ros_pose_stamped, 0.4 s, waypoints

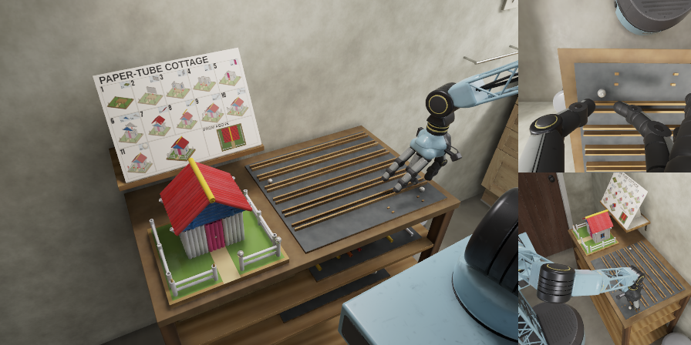R 549 -415 68, 0 1 -100, 11 99 1, 30, tips 0 -28 176, 30 125 157, 0 25 178, -30 125 157. Base. Camera -77 489 870, 70 -35 -62, -47 -88 -3
pose: {position: {x: 0.5486, y: -0.4149, z: 0.0684}, orientation: {x: 0.056, y: 0.998, z: 0.006, w: 0.002}}
gripper: {position: 0.0295}
thumb: {thumb_x: 0.0000, thumb_y: -0.0276, thumb_z: 0.1765}
index: {index_x: 0.0303, index_y: 0.1245, index_z: 0.1568}
middle: {middle_x: 0.0000, middle_y: 0.0252, middle_z: 0.1783}
ring: {ring_x: -0.0303, ring_y: 0.1245, ring_z: 0.1567}
base: {forward: 0.0000, left: 0.0000, turn_left: 0.000}

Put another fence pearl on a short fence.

pose: {position: {x: 0.5412, y: -0.4197, z: 0.0314}, orientation: {x: 0.063, y: 0.998, z: -0.001, w: 0.001}}
gripper: {position: 0.0297}
thumb: {thumb_x: 0.0000, thumb_y: -0.0278, thumb_z: 0.1764}
index: {index_x: 0.0303, index_y: 0.1246, index_z: 0.1567}
middle: {middle_x: 0.0000, middle_y: 0.0245, middle_z: 0.1782}
ring: {ring_x: -0.0303, ring_y: 0.1242, ring_z: 0.1575}
